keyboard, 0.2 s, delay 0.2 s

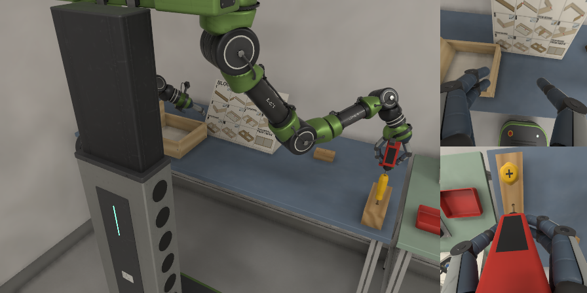R 611 686 1079, 2 100 4, -87 0 50, 35, tips 0 -26 144, 12 26 146, -12 26 146. L -120 640 1409, 33 69 64, 88 2 -48, 79, tips 0 48 145, 12 -47 147, -12 -47 147. Base. Camera 905, 0 50 86, 100 1 0

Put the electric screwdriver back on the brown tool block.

R> x15
